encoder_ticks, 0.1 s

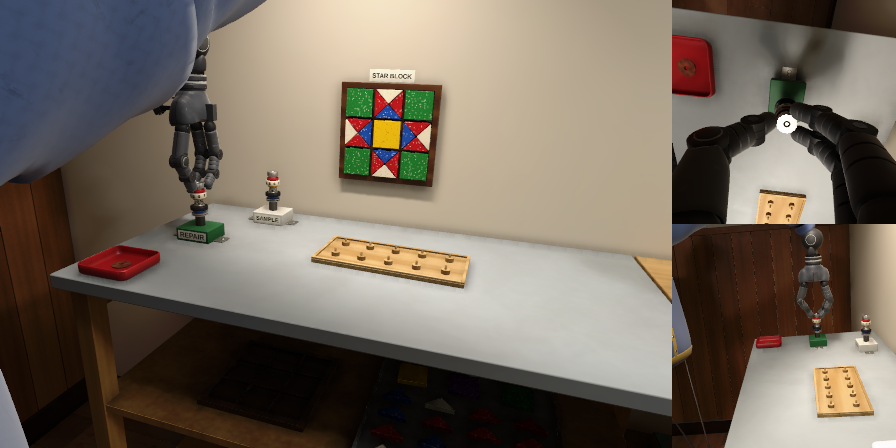R joints 117 -11 -100 87 -76 27 164, 618 333 125, -1 0 -100, 91 42 -1, 14, tips 0 -19 176, 15 16 177, -15 19 178. Torso joints 464. Camera 105 -457 331, 74 60 -31, 64 -77 3
3375,1928,915,3043,1180,2355,3914,14,0,-19,176,15,16,177,-15,19,178,464

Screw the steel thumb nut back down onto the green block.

3375,1929,915,3043,1180,2355,3912,20,0,-22,176,15,20,177,-15,23,178,464
